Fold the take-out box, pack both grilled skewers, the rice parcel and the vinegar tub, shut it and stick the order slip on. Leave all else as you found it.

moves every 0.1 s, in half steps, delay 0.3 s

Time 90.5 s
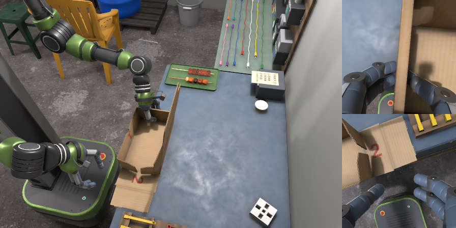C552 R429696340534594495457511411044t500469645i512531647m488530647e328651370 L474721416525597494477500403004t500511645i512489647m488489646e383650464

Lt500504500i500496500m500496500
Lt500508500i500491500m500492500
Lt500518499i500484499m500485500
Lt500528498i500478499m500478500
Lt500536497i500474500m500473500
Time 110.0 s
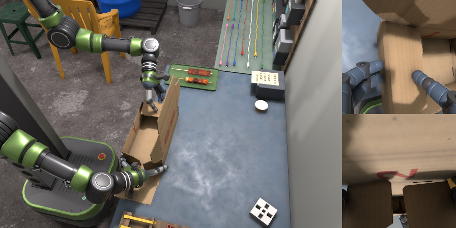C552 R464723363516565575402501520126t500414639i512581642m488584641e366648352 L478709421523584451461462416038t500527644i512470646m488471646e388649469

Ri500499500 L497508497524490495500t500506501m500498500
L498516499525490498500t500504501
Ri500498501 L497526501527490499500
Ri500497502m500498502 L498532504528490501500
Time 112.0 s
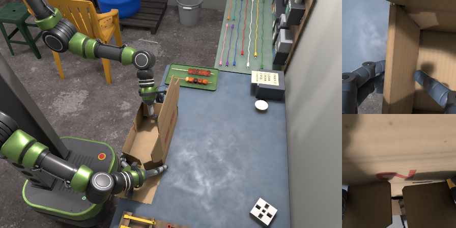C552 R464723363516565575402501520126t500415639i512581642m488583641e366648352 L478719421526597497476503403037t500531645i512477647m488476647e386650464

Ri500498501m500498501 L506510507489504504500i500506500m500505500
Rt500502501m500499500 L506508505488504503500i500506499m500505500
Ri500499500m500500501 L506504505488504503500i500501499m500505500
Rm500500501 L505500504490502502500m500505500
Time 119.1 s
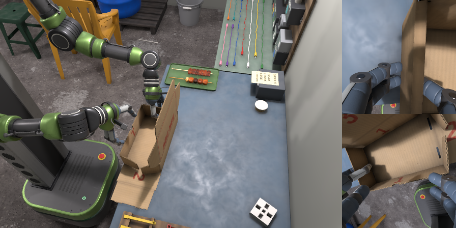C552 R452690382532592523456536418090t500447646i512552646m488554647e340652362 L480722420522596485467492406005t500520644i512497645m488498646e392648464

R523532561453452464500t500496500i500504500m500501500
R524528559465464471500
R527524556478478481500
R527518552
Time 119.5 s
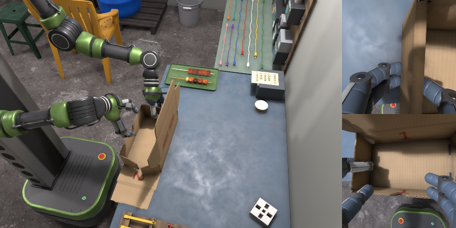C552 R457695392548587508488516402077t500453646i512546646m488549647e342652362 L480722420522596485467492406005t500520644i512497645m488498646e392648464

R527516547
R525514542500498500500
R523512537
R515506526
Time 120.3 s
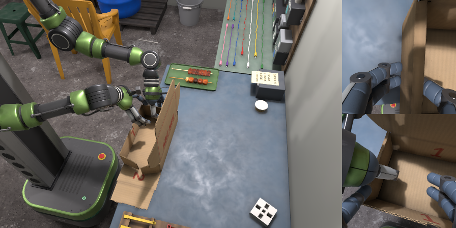C552 R466702408558581503507499400084t500449646i512550646m488550647e351651365 L480722420522596485467492406005t500520644i512497645m488498646e392648464

hold
hold
R499500497
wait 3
R496506498500496500500
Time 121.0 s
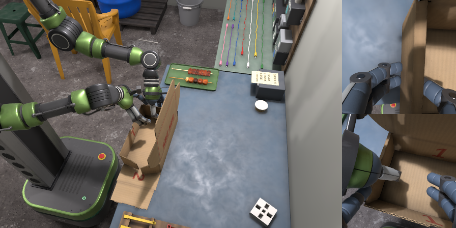C552 R466702408558581503507499400084t500449646i512550646m488550647e352651365 L480722421522596485467492406005t500520644i512497645m488498646e392648464

R497512497500492500500
R499518497
R499522497 Li500507497m500504499
R498524499
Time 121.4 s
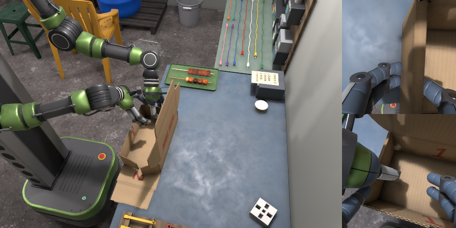C552 R466703408558581504508499400084t500449646i512550646m488550647e352651365 L480722421522596485467492406005t500520644i512497645m488498646e392648464

R496528498t500501500
R495534498
R495536496
R495536496495500502500t500503501 Lt500492498i500508497m500505498
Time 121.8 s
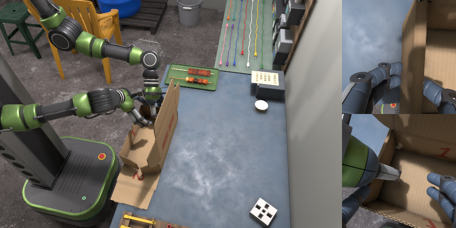C552 R466705408558581506510500401086t500447645i512550646m488550647e352651365 L480722420522596485467492406005t500520644i512497645m488498646e392648464

L500498500t500491497i500509496m500506497
R495534498t500504501 Lt500490497m500507497
Rt500505501 Li500509495
Rt500505502 Lt500489496i500510495m500508496
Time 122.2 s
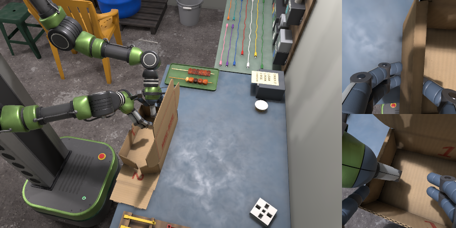C552 R467706408559580509511504401086t500446645i512550646m488550647e353651365 L480722420522596485467493406005t500520645i512498645m488498646e392648464

Rt500506502 Lt500493498i500507497m500505498
L500498500t500497499i500503499m500502499
Rt500507502 L499498497t500499500i500500501m500500501
L498498495t500501500i500499500m500499500
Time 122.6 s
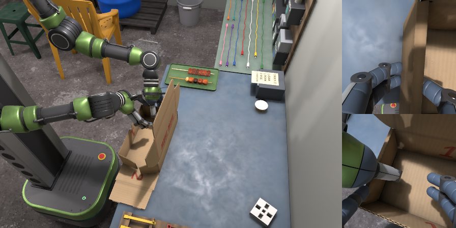C552 R467707408559580510511505401086t500447644i512550646m488550647e353651365 L480722420522596485467493406005t500520645i512498645m488498646e392648464

Rt500507502 L499498493t500503500i500497500m500497500
L497498492t500504500i500497499m500497499
Rt500507502 L497498492t500508500i500488499m500488499
L499498493t500509500i500478499m500478498
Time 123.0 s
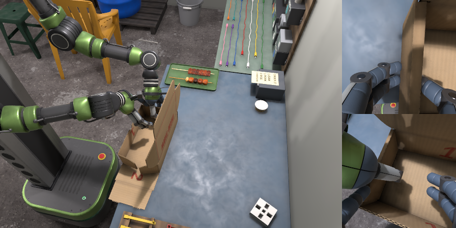C552 R467706408559580510511505401085t500447645i512550646m488550647e353651365 L480722420522596485467492406009t500522645i512495646m488495647e392648464

Rt500507502 Lt500506500i500478499m500477498
Lt500501500i500488500m500487500
Rt500508502 Lt500496500i500497501m500497501
R493528497 Li500502501
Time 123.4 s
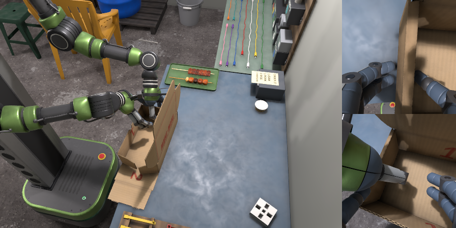C552 R467706408559580510511505401085t500448645i512550646m488550647e353651365 L479721419522596485467492406031t500530645i512481646m488482646e392648463

R492518499485502504500
R493508501t500508502
R493500501488504503500 L500500500
R492490499t500507501
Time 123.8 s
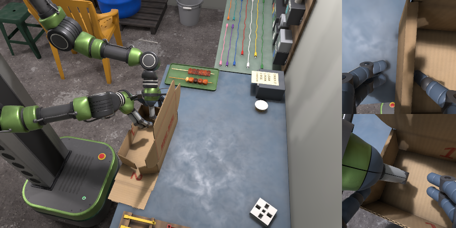C552 R467706408559580510510505401085t500448646i512550646m488550647e353651365 L479721419522596485467492406036t500527645i512474646m488474646e392648463

R489478495
R490474493
Rt500500499
Rt500495498
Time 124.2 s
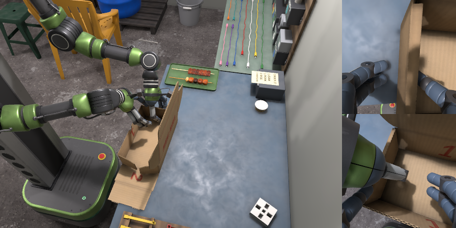C552 R466705408558581506509502400080t500453647i512550646m488550647e352651365 L480721419521596485467492406034t500527645i512475646m488475646e392648463

R497496501t500494498
Rt500495499
Lt500499501
hold
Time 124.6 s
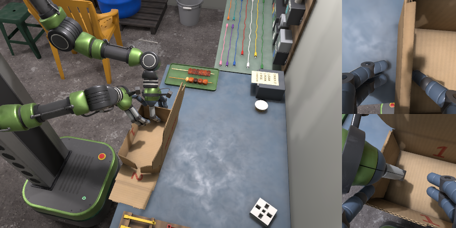C552 R465702408558581505509500400080t500453646i512550646m488550647e351651365 L479721418522596485467492406035t500527645i512475646m488475646e392648463

hold
L497496501498500499500t500501500i500504500m500505500
L499492502496500500500
L499488502i500504500
L501486503496500500500i500504500m500505500
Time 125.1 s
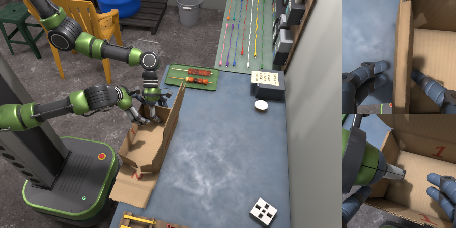C552 R465702408558581504509499400084t500449645i512550646m488550647e351651365 L479721418521596484467492406034t500527646i512475646m488475646e392648463

L499488502496498500500i500504500m500505500
L499488502496498500500i500505500m500499500
R502500501 Li500499500m500501500
R505502502 Lt500492498i500503499m500505499
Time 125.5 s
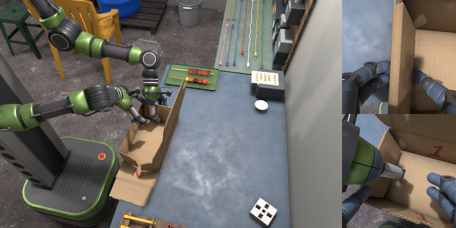C552 R465702408558581504509499400084t500449645i512550646m488550647e351651365 L480720419521596482467490406032t500528646i512479646m488479647e391648464

R505502502 Lt500487496i500507497m500510497
Lt500483495i500512496m500512496
R500500500 Lt500488496m500511496
Lt500491497i500509497m500510497
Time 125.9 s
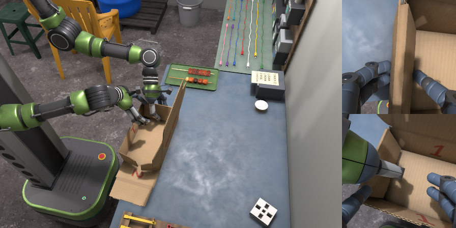C552 R465702408558581504509499400084t500449645i512550646m488550647e351651365 L480719419521596481468488406030t500528646i512480647m488480647e391648464

Rt500499500 Lt500494499i500508498m500510497
hold
Lt500494499i500504500m500509498
Lt500493498i500504499m500509497
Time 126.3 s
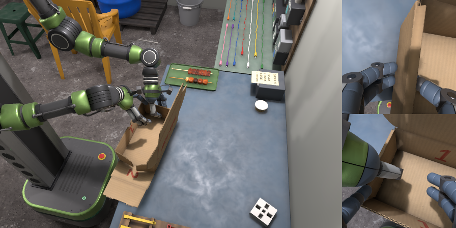C552 R466703408558581505509499400083t500450645i512550646m488550647e352651365 L480719419521596481468488406007t500515642i512490643m488489644e391648464

Li500505499m500510497
Rt500498500 Lt500492497i500506498
Lm500511496
R498498499500502500500
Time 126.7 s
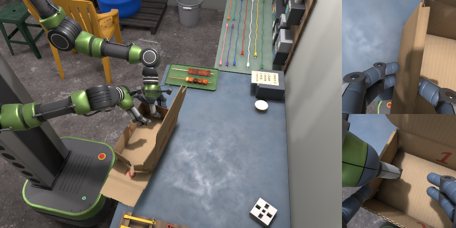C552 R466703408558581505509499400083t500450645i512550646m488550647e352651365 L480719419521596481468488406005t500514643i512492644m488491645e391648464

hold
hold
hold
L498500499t500484493i500511495m500517492
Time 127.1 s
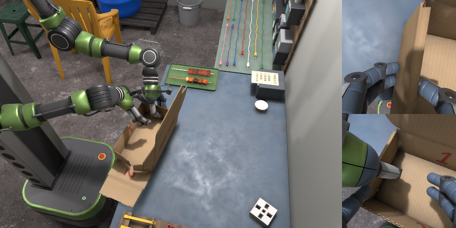C552 R466703408558581504508499400084t500449646i512550646m488550647e352651365 L480719419521596481468488406005t500514643i512493644m488491645e391648464

L498504499t500477489i500517492m500522489
L498504499t500477488m500522488
Lt500477488i500517492m500523488
R500498500 L501500498500498500500i500517491
R503498499500502500500t500501500 L505498498500496500500
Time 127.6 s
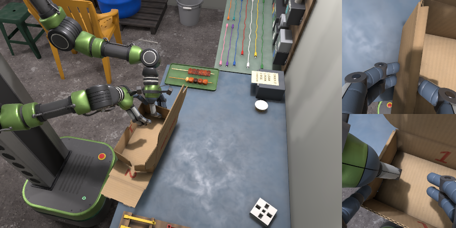C552 R466703408558581504508499400084t500449646i512550646m488550647e352651365 L480719419521596481468488406003t500513643i512494644m488492645e391648464

R503498497 L508498497498494499500
R503498497500504500500 L510498498498492499500
R503498497 L510498498497492501500
R503498497 L510498498500492500500
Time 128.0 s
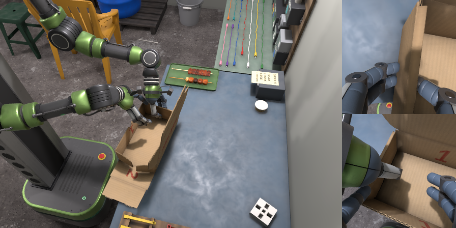C552 R467702408558581504507499400084t500449646i512550646m488550647e352651365 L481719419522596481469488406003t500513643i512494644m488492645e392648464

R503498497498502499500 L507498499500492500500
R503498497498504499500 L507498499500492500500
Rt500499500
R501498498 L501498498
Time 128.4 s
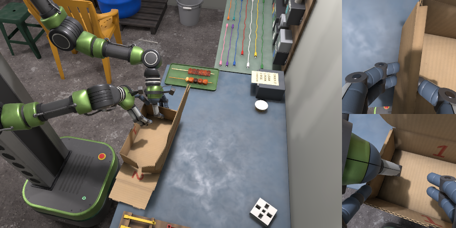C552 R467702408558581503506499400083t500449646i512550646m488550647e353651366 L482720418522596482473488404003t500514643i512494644m488492645e392648464

hold
hold
R496498500 L496498500499502497500t500481491i500514493m500520490
R493500501 L496500500498504495500t500483493i500512494m500518491
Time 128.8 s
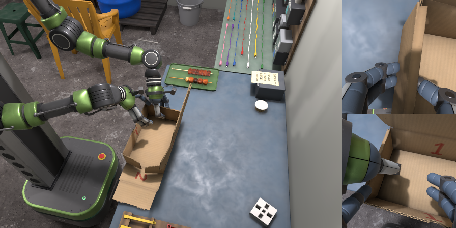C552 R468702407558581501504499400084t500449646i512550646m488550647e353651366 L483720418523596482476488404003t500513643i512494644m488492645e393648464

R492500503 L493502501497504492500t500485494i500511495m500517492
R490500502 L493504501497504492500t500486495i500510496m500515493
L492504503497504492500t500487495i500509496m500514493
L495502502i500508496
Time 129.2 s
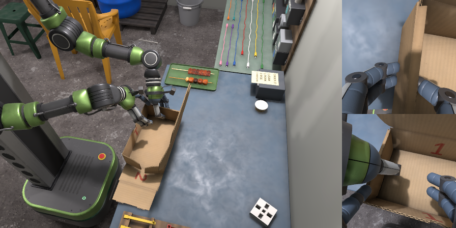C552 R468702407558581501504499400084t500449646i512550646m488550647e353651366 L483720418524595482475488404004t500514643i512494644m488492645e392648464

Lt500488495m500513494
L498498499499502497500
hold
Lt500489496i500508497
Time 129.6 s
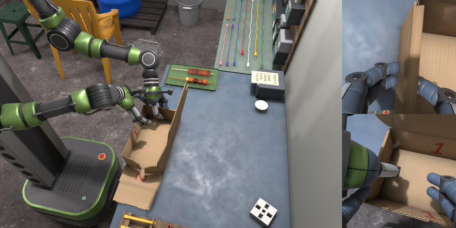C552 R467702407558581501504499400084t500449646i512550646m488550647e352651366 L482721419527594480472488405004t500514644i512493645m488493645e390649464

Lm500512494
hold
R503502499500496500500
R508508497500492500500
R511516496500490500500
R506524496
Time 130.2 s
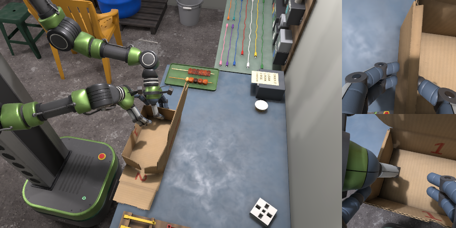C552 R467702407558581501504499400084t500449646i512550646m488550647e352651366 L482721418528594479471488405004t500515644i512493645m488493645e390649465

R502528496 L498500499
R497532497500498500500t500501500 L498502499
R495538496 L498504499
R495538498t500504501
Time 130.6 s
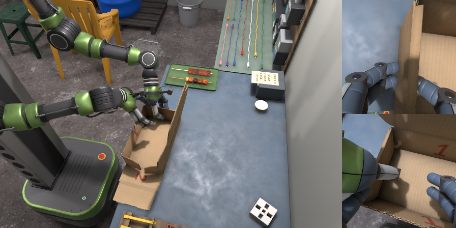C552 R469705407558581504509499400085t500448645i512550646m488550647e354651366 L482721418528594479471488405004t500515644i512493645m488493645e390649465

R495540498 L498506499
R495542498t500505501
Rt500505502 L498506499
hold
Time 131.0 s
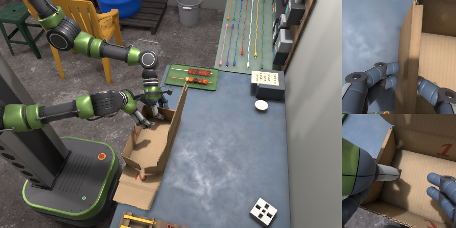C552 R469706407560580508510503400086t500446644i512550646m488550647e355651366 L482721418528594479471488405004t500514644i512493645m488493645e391648464

Rt500505502
Rt500506502 L498506499
hold
Rt500507502
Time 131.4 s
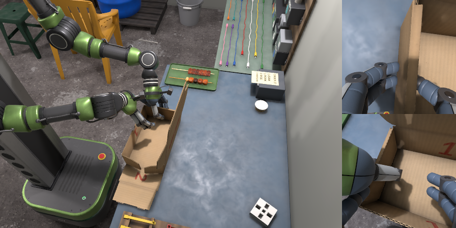C552 R469707408560580510510505401086t500447644i512550646m488550647e355651365 L482721418529594479471488405004t500514644i512493645m488493645e391648464

Rt500508503
hold
hold
R494540493t500508502 L498510499
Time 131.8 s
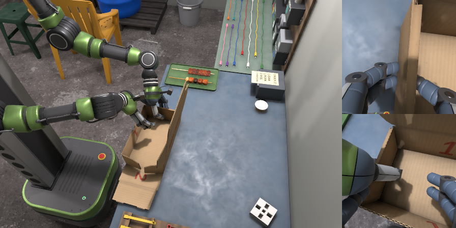C552 R469707408560580510510506401086t500447645i512550646m488550647e355651365 L482721419529594479471488405004t500514644i512493645m488493645e391648464

Rt500508502 L498512499
R493540490 L498514499
Rt500509502 L498516499
hold
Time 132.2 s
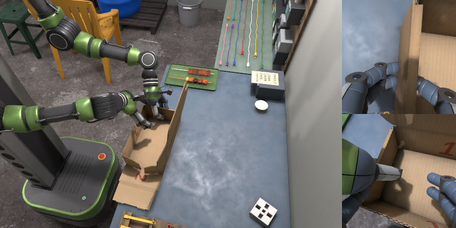C552 R469706407560579511510506401086t500447646i512550646m488550647e355651365 L482721418529593479471488405004t500514644i512493645m488493645e391648464

R494542493t500510502 L498514499501500503500
Rt500511501
hold
Rt500512501
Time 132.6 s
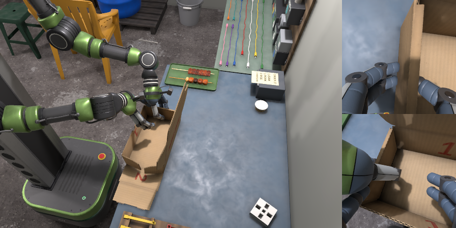C552 R469706407560579511510506401087t500446646i512550646m488550647e355651365 L482721418529593479471488405004t500515644i512494644m488493644e391648464

hold
Rt500513501
R494540493
Rt500513502 Lt500494498i500504498m500506498
Rt500514502 L497508497t500499500i500501500m500501500
L497504497t500501500i500498500m500499500
L496500494t500503500i500497500m500497500
Rt500515502 L497498492t500504500i500496500m500497500
Lt500508500i500489500m500489500
Lt500506501i500486501m500487501
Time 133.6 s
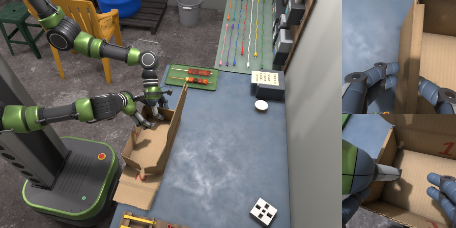C552 R469707407560579511510506401086t500447645i512550646m488550647e355651365 L482721418528594479472488405006t500516644i512492645m488492645e391648464

Rt500516501 Li500488501m500487501
R494538493 Li500494502m500494501
R494532495 Lm500499501
R494526495t500516501
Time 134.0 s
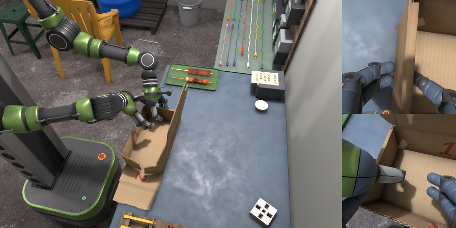C552 R469707407560579511510506401086t500447646i512550646m488550647e354651365 L482721417528594479471488405023t500522645i512483645m488482645e390649464

R495520498t500516501
R495516498
R495514496 L500500500
R495512496
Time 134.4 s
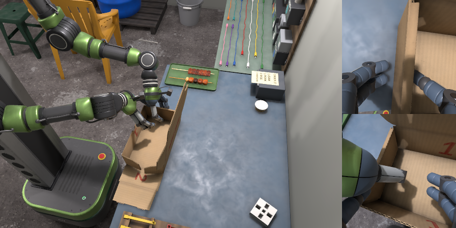C552 R469706408559580510510505401085t500448645i512550646m488550647e354651365 L482721418528594479471488405030t500524645i512477647m488477647e390649464

R495510496
R495508496
R497506497t500511500
R497504497t500509500
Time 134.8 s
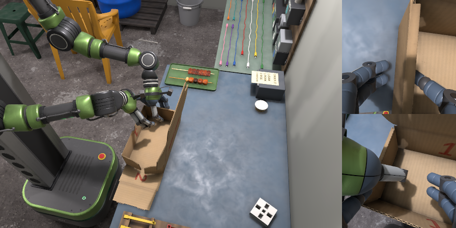C552 R469706408559581508510503401082t500450646i512550646m488550647e355651366 L482721418528594479471488405030t500524645i512477647m488477647e390649464

R497502497t500506500
R496496498t500504500
R495486498t500501500
R493482497t500499500
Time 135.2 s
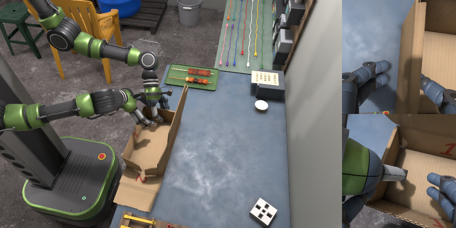C552 R469705408558581507510501400077t500456646i512550646m488550647e355651366 L482721418528594479471488405030t500524645i512477647m488477647e390649464

Rt500496500
Rt500492499
Rt500492499
hold
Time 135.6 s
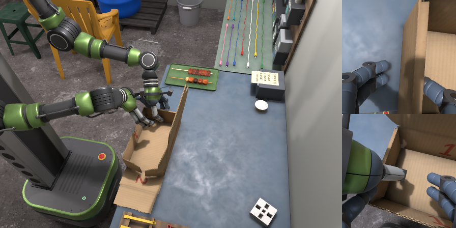C552 R468704408558581505509499400075t500458646i512550646m488550647e354651366 L482721417528594479471488405030t500524645i512477647m488477647e390649464

Rt500497500
hold
hold
hold
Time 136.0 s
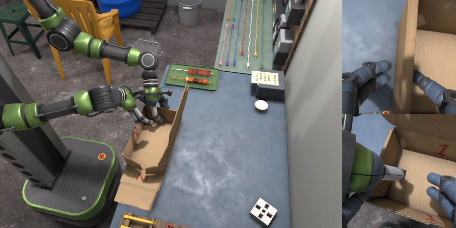C552 R468703407558581505509499400083t500450645i512550646m488550647e354651366 L482721417528594479471488405030t500524645i512477647m488477647e390649464

hold
L499500502t500501500i500506500m500505500
L501500503
Li500506500m500505500
L503500503i500506500m500506500
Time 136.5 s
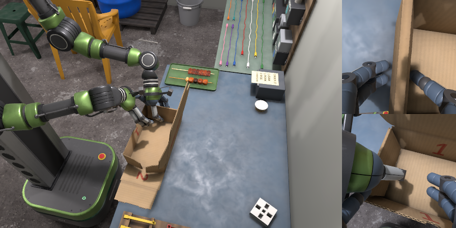C552 R468703408558581505509499400084t500449645i512550646m488550647e354651366 L482721418528594479471488405030t500524645i512477647m488477647e390649464

L503498503i500506500m500505500
L503498503i500506500m500506500
Li500502499m500501499
Lt500496499i500502499m500503499
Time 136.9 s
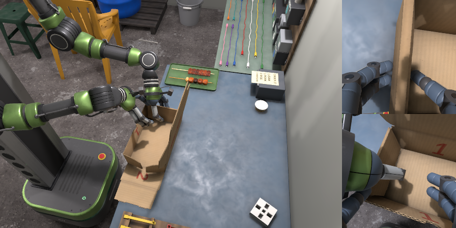C552 R468703408558581505509499400084t500449645i512550646m488550647e354651366 L482721418528594479471488405025t500526645i512483647m488483647e390648464

Lt500493498i500503498m500503498
hold
Li500504499m500504499
hold
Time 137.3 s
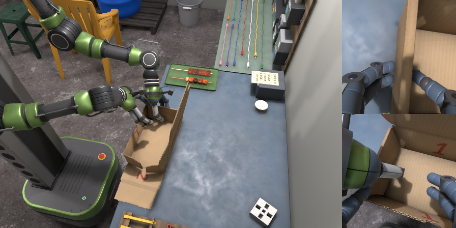C552 R468703408558581505509499400084t500449645i512550646m488550647e354651366 L483721418528594479471488405023t500526645i512486647m488485647e391648464

Lt500498500i500503499
Lt500497500i500503499m500503499
hold
hold
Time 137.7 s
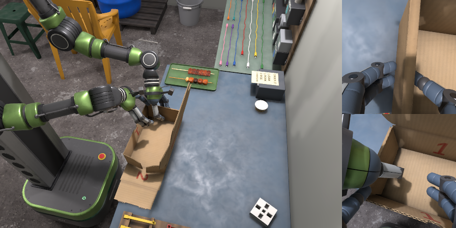C552 R468703408558581505509499400084t500449645i512550646m488550647e354651366 L483721418528594480471488405016t500521644i512488646m488488646e391648464

Lt500497499i500503499m500503499
hold
hold
Lm500502500
